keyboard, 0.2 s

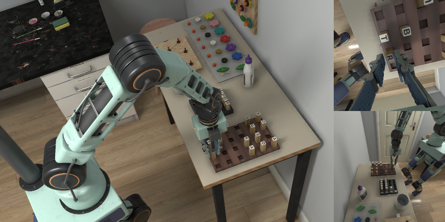R -27 1066 685, -1 100 -1, 95 1 30, 22. Base. Camera 1126, -13 76 63, 99 17 0

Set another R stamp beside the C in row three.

> d1 f5
